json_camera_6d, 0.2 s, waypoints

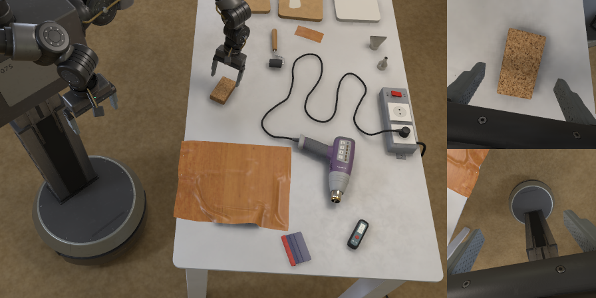R -338 -85 1254, -5 50 87, -73 57 -37, 110. L 8 -276 1850, -19 71 68, -88 -43 20, 95. Camera 1543, 5 -50 -87
{"right": {"position": [-0.338, -0.085, 1.254], "rotation": [0.677, 0.654, -0.339, -0.735, 0.571, -0.366], "gripper": 0.110}, "left": {"position": [0.008, -0.276, 1.850], "rotation": [-0.430, 0.564, -0.705, -0.883, -0.426, 0.197], "gripper": 0.095}}

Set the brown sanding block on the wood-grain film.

{"right": {"position": [-0.337, -0.086, 1.255], "rotation": [0.677, 0.654, -0.339, -0.735, 0.571, -0.366], "gripper": 0.110}, "left": {"position": [0.007, -0.273, 1.850], "rotation": [-0.439, 0.608, -0.662, -0.883, -0.430, 0.190], "gripper": 0.095}}
